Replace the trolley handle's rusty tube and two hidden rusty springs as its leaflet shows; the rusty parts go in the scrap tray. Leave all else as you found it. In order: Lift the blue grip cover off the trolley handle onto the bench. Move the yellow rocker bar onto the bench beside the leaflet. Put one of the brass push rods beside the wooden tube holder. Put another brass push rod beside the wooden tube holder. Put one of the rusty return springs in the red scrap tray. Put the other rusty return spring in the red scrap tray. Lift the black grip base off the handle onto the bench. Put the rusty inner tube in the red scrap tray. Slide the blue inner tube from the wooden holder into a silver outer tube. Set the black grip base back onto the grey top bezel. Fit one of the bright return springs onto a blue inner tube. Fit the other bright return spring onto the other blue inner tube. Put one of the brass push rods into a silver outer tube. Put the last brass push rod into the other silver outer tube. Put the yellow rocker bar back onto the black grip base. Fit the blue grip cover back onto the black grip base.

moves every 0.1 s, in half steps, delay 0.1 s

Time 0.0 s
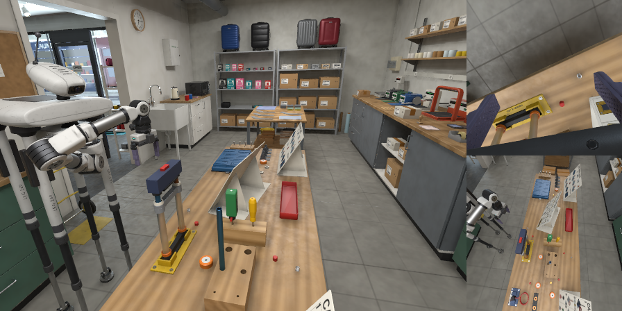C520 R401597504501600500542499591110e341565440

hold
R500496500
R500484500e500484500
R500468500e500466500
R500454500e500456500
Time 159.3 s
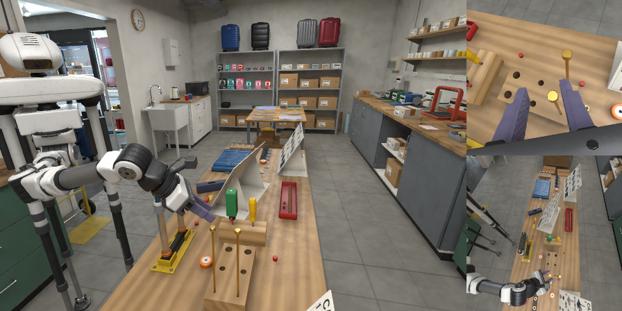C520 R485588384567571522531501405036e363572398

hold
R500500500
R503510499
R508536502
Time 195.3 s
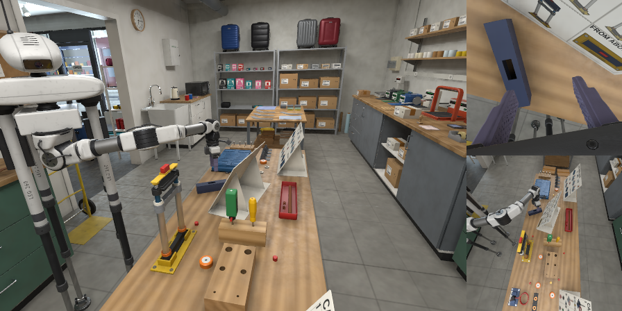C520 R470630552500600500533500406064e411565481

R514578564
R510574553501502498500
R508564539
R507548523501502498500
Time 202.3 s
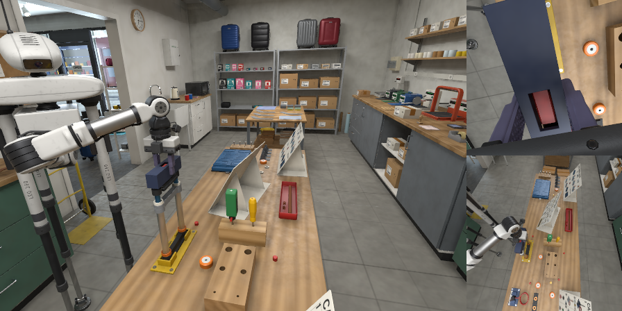C520 R438586445500600500598500480039e363552402

R500510500
R500512500
R500512500
R500510500
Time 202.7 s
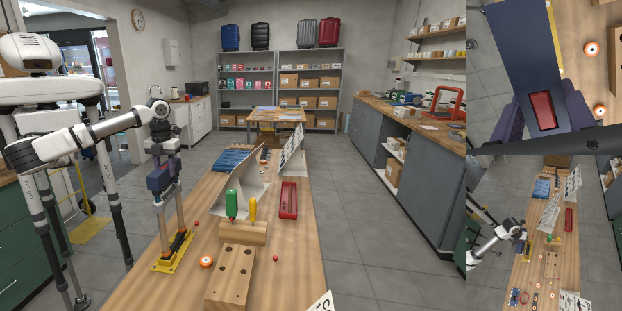C520 R439588445500600500598500480039e362553401

R499510502
R499510502
R500512500
R499516497
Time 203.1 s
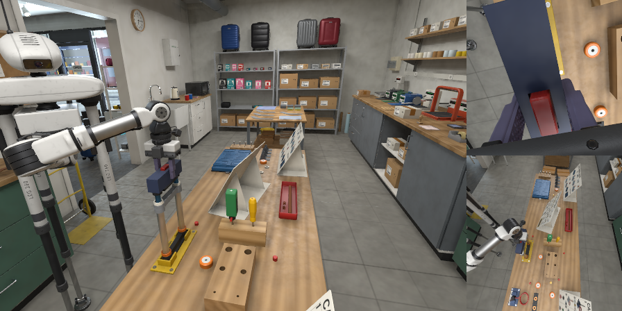C520 R438590445501600500598500480039e362554401

R500500500500500500500
hold
R503500499499500502500
R500500500
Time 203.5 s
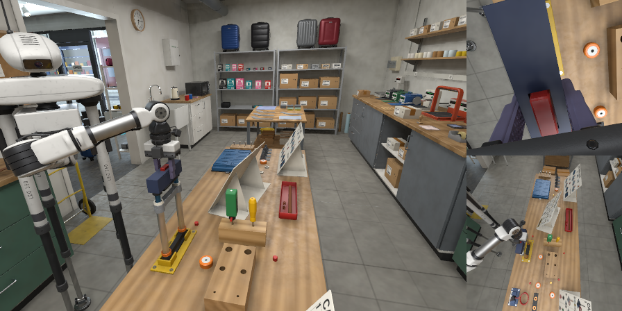C520 R439590445501600500598499480039e362554401

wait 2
R498498499
R498496499
hold
R500496500
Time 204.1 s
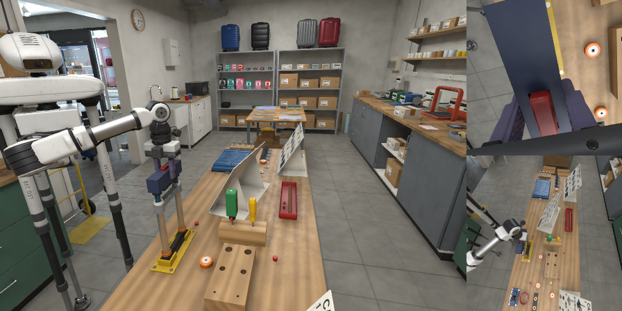C520 R438590445500600500598500480039e362554401

hold
hold
R500496500500500500530
hold
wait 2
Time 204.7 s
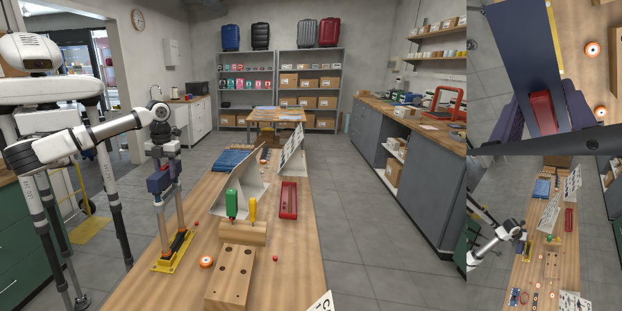C520 R438589445500600500598500480048e362553401

R500502500
hold
R500488500
R500462500
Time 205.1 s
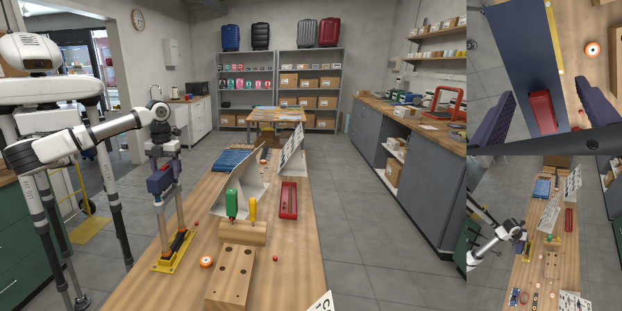C520 R438589445500600500598500480069e362553401

R496436505
R487416509
R464420521
R433446530
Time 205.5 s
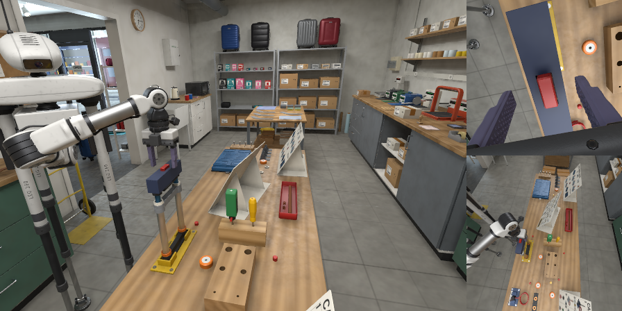C520 R437577446500600500598500480069e362547403

R410472533
R400484530
R401488522
R408490517
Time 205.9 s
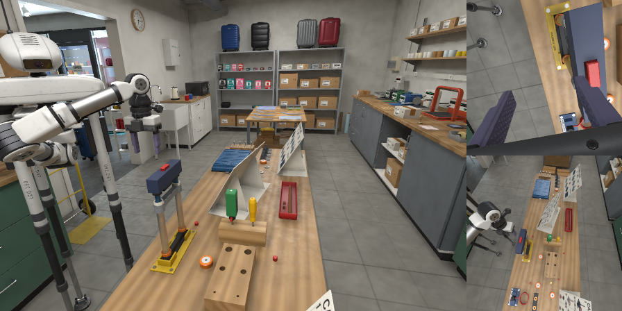C520 R420569452501600499598499480069e352542401

R426496512
R451502506
R472504503
hold
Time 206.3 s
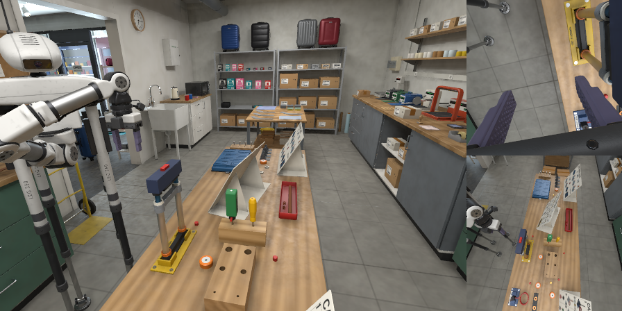C520 R404568455501600499598499480069e342542398

R497502501502500501500
hold
hold
hold
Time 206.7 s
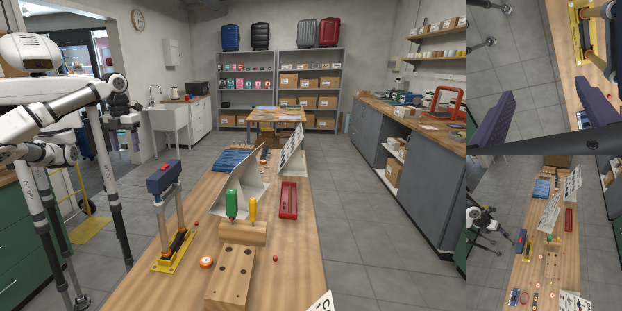C520 R402568455500600500598500480069e341543397

hold
hold
hold
hold
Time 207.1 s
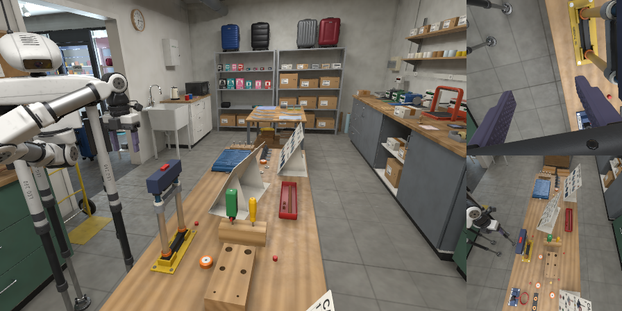C520 R402568455500600500598500480069e341543397

hold
hold
hold
hold
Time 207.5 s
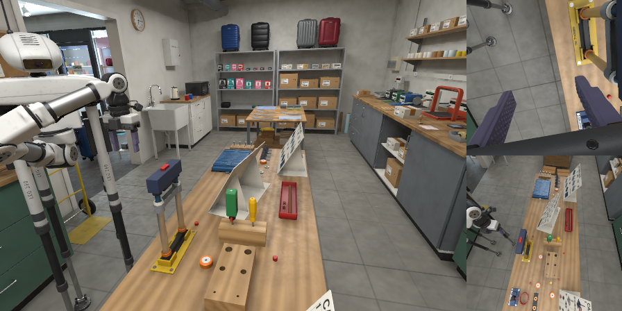C520 R402568455500600500598500480069e341543397

done
